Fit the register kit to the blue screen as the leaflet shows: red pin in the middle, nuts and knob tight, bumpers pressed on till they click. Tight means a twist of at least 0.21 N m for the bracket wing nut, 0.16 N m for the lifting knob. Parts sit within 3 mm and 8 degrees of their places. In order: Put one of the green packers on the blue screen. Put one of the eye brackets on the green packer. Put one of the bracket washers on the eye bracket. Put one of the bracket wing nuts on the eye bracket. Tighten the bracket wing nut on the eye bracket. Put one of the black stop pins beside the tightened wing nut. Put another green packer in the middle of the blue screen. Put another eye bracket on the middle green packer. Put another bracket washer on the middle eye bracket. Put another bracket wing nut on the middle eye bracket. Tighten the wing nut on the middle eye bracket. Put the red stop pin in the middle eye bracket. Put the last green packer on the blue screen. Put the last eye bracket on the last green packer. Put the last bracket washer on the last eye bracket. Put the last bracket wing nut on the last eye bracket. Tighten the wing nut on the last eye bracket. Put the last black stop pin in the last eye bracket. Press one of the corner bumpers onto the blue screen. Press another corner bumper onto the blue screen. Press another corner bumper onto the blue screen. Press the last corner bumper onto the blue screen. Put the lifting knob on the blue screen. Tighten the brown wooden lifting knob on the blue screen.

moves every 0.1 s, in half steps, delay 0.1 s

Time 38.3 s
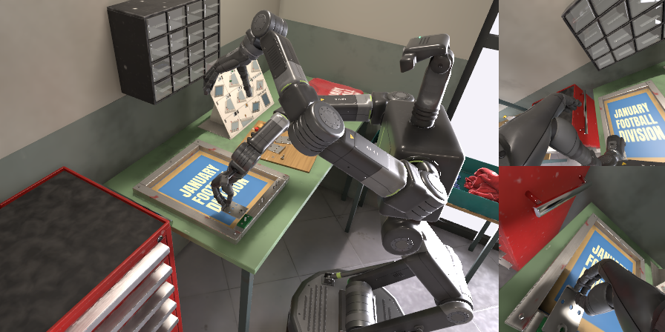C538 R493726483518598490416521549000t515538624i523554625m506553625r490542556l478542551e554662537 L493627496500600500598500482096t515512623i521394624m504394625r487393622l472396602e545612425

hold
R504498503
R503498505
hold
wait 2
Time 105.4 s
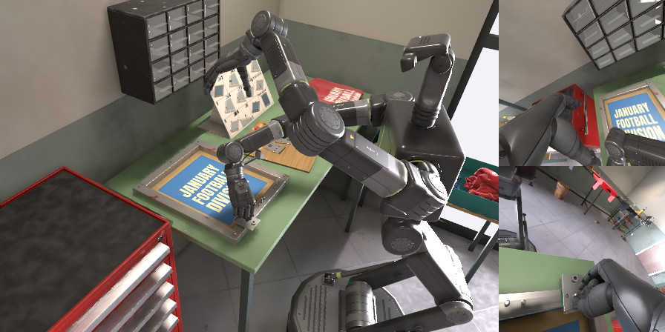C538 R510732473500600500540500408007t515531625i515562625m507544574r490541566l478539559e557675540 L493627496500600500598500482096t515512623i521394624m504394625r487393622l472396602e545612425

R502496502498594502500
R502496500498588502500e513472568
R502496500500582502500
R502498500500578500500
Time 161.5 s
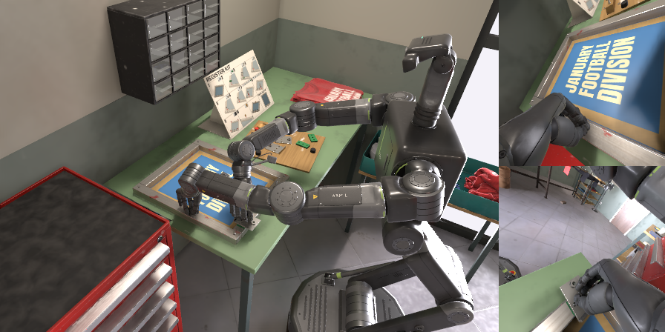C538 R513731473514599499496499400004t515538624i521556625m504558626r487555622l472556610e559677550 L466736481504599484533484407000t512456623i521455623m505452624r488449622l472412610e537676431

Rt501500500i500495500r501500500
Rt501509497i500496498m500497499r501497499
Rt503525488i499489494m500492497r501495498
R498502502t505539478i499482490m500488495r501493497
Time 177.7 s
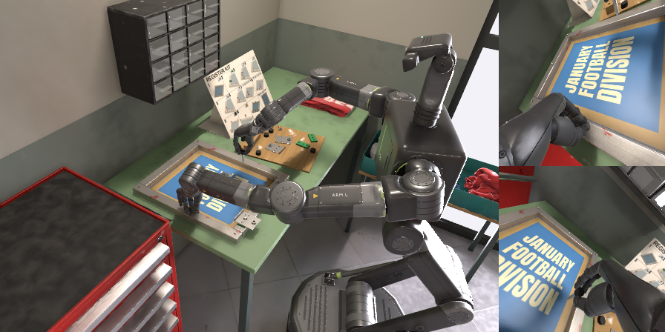C538 R505714539500600500414500550010t514534625i524559626m506558625r490541557l478541551e578661589 L466736481504599484533484407000t512456623i521455623m505452624r488449622l472412610e537676431

R480500353e426504398
R480502351e432504389
R480502351
R480500360
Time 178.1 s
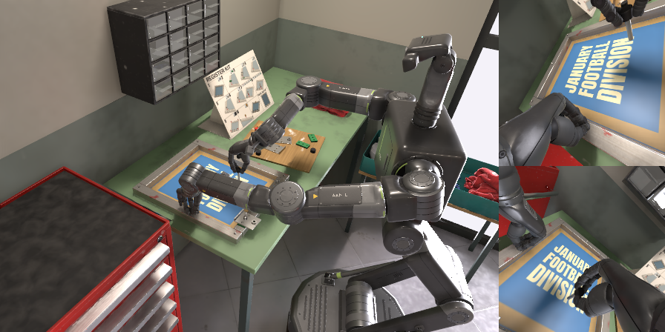C538 R502714510500600500413500550010t514534625i524559626m506558625r490543556l478541551e564662570 L466736481504599484533484407000t512456623i521455623m505452624r488449622l472412610e537676431

R482500372
R484500393e474500401
R488502416e483496419
R491504441
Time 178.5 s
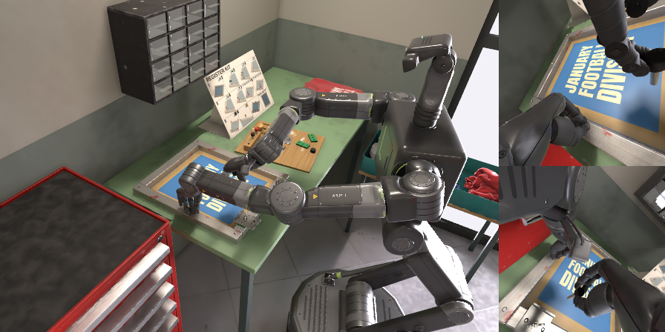C538 R499714487500600501414500550010t514534625i524559626m506558625r490543556l478541551e556663548 L466736481504599484533484407000t512456623i521455623m505452624r488449622l472412610e537676431

R493512464
R495516483
hold
R496504499
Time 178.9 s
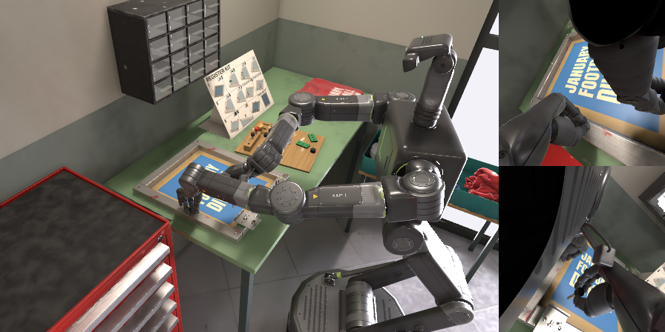C538 R499716481500600501414500550010t514534625i524559626m506558625r490543556l478541551e555663539 L466736481504599484533484407000t512456623i521455623m505452624r488449622l472412610e537676432

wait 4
R498500502
hold
R498502502
R498502502
hold
hold
hold
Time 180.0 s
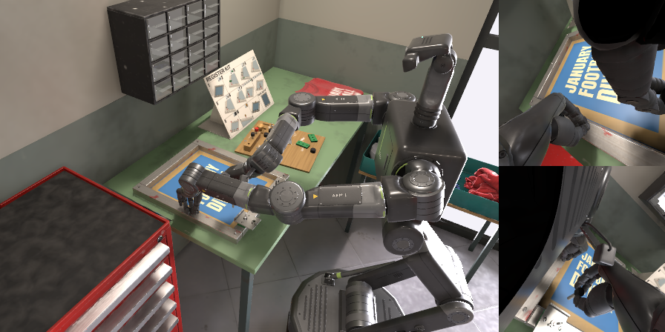C538 R499716481500600500413500550010t514534625i524559626m506558625r490543556l478541551e555664539 L466736481504599484533484407000t512456623i521455623m505452624r488449622l472412610e537676431

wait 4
R514500491500500502500
R530500481
R542502473499500504500
R541502475501500504500
R539502475501500504500
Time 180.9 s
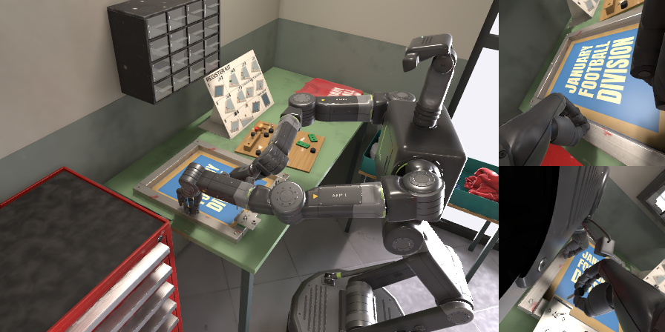C538 R503716478498600500414498550010t514534625i524559626m506558625r490543556l478541551e555665539 L466736481504599484533484407000t512456623i521455623m505452624r488449622l472412610e537676431

R537502477501500504500
R533504478501500504500i499491497m500496499l500501500e500500492
R530504481
R525502485500500502500
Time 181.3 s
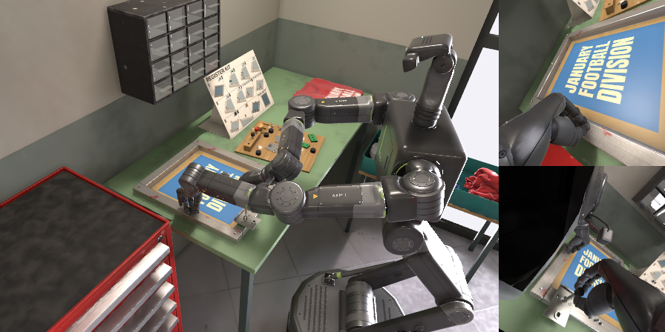C538 R511716474494600501414495550010t514534625i524559626m506558625r490543556l478541551e555666537 L466736481504599484533484407000t512456623i521455623m505452624r488449622l472412610e537676431

R521502486500500502500
R519502487
R514504491
R509504494500500500500
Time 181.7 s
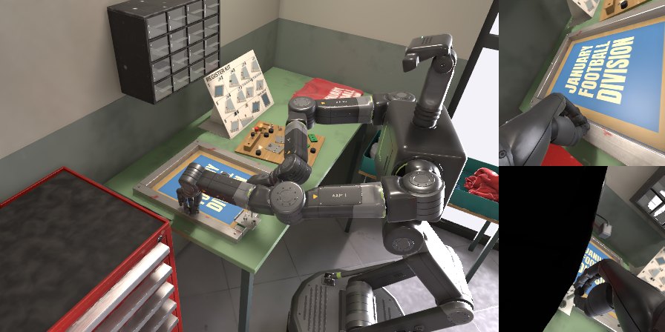C538 R516716471492600501414493550009t514534624i525558626m506558625r490543556l478542551e555666535 L466736481504599484533484407000t512456623i521455623m505452624r488449622l472412610e537676431

R503504496
R500508498
R498512500500500500500
R498514500
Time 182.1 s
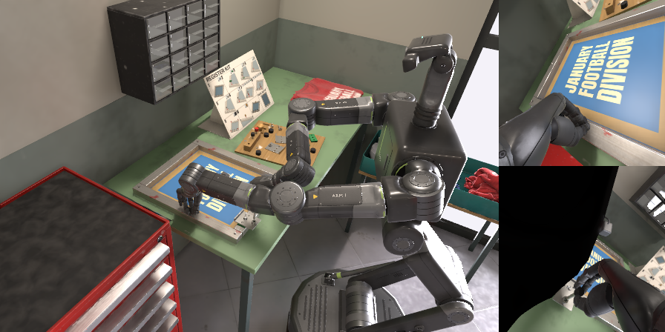C538 R518717470492600501414493550009t514534624i525558626m506558625r490543556l478542551e555667535 L466736481504599484533484407000t512456623i521455623m505452624r488449622l472412610e537676431

R496514501
R496510501
hold
hold
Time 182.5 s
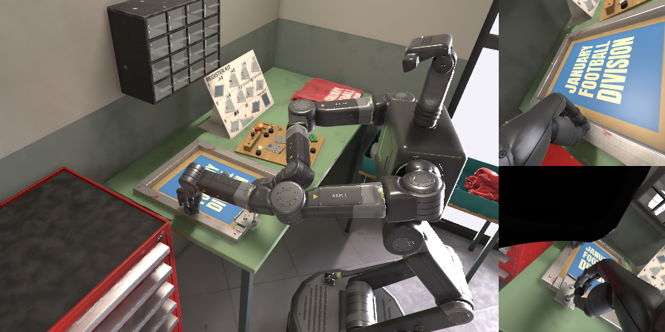C538 R518720470492600501414493550009t514534624i525558626m506558625r490543556l478542551e555668534 L466736481504599484533484407000t512456623i521455623m505452624r488449622l472412610e537676431

R498504500
R498506500
R498510500
R496508501t503512496i497490496
R496506501
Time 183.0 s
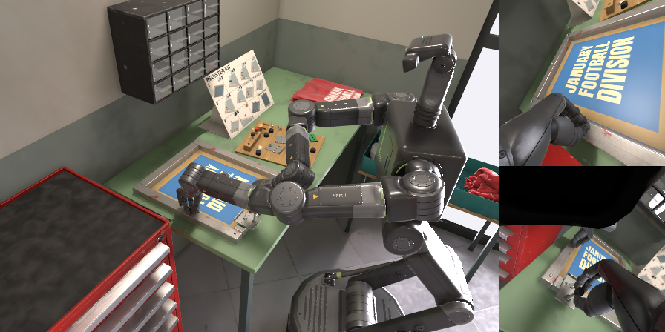C538 R518721470492600501414493550009t514534624i525558626m506558625r490543556l478542551e555669534 L466736481504599484533484407000t512456623i521455623m505452624r488449622l472412610e537676431

hold
hold
R498498500
R498490500
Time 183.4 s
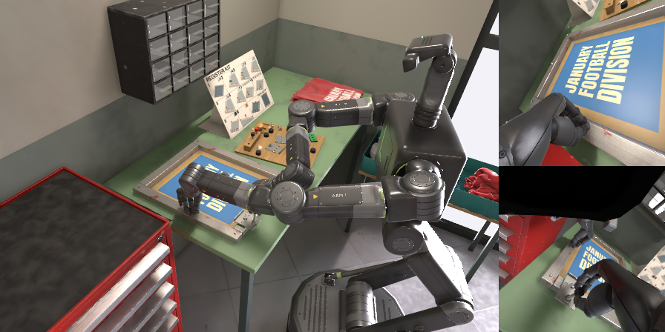C538 R518721470492600501414492550009t514534624i524558626m506558625r490543556l478542551e555669534 L466736481504599484533484407000t512456623i521455623m505452624r488449622l472412610e537676431

R496482499
R496480501
R496486501
hold
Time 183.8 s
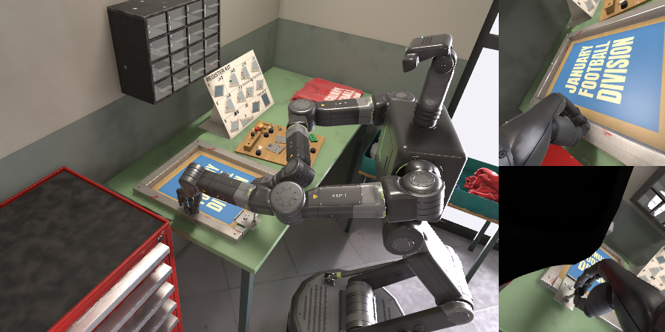C538 R518718470492600501414493550009t514534624i524558626m506558625r490543556l478542551e555668534 L466736481504599484533484407000t512456623i521455623m505452624r488449622l472412610e537676431

hold
hold
R482494509e498486508
R463488521
R438486537
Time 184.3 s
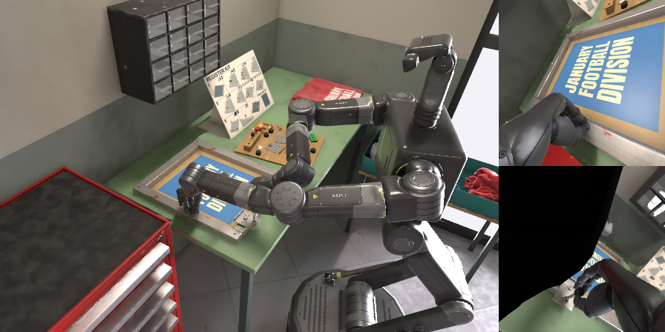C538 R517717470492600501414493550009t514534624i524558626m506558625r490543556l478542551e555667535 L466736481504599484533484407000t512456623i521455623m505452624r488449622l472412610e537676431

R425490542
R427492541
R439494533
R459504523
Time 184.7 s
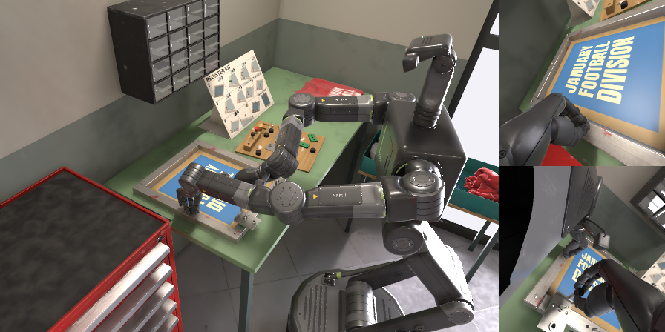C538 R505715477492600501414493550009t514534624i524558626m506558625r490543556l478542551e555664539 L466736481504599484533484407000t512456623i521455623m505452624r488449622l472412610e537676431

R475512513
R489514506
Re500496500
hold
